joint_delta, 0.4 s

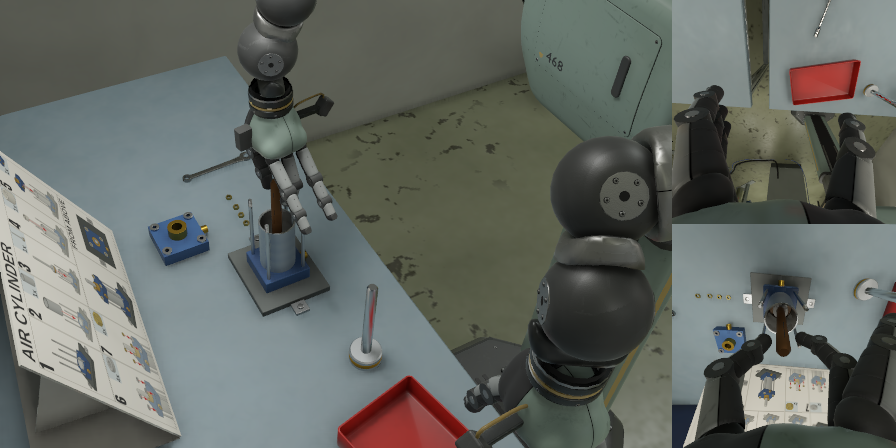R joints 118 33 -119 106 -69 20 62, 518 -163 195, -1 5 -100, -17 98 5, 27, tips 0 -24 145, 23 102 130, 0 21 147, -23 103 129. L joints -33 139 32 90 -77 39 -148, 536 401 340, 0 0 -100, 0 -100 0, 126, tips 0 76 145, 23 -74 147, 0 -74 147, -23 -74 147. Torso joints 815. Base. Camera 866 606 996, -35 -60 -72, -88 47 4

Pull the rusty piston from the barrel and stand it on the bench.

R500500500500500500500489t500505500i500501499m500493500r500500500 B500500500
